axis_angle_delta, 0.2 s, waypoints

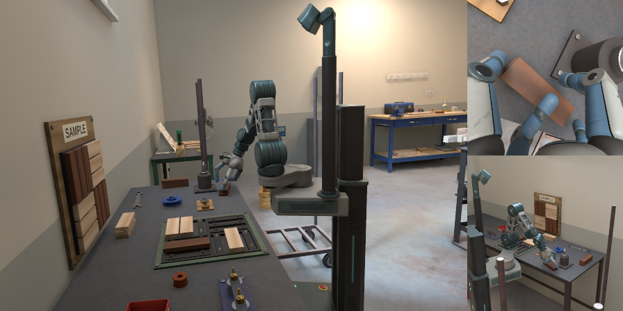R 415 -98 47, 45 3 -89, 8 -100 0, 156, tips 0 -87 158, 41 0 158, 0 87 158, 13 0 136. Base. Camera 98 1352 467, 18 -97 -19, -98 -17 -6

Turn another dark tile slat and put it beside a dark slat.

position: 0.0 -0.1 -1.2; rotation: -0.74 -0.67 0.04 0.2; index: 0.0 0.0 0.0; middle: 0.0 0.0 0.0; ring: 0.0 0.0 0.0
base: 0.0 0.0 0.0
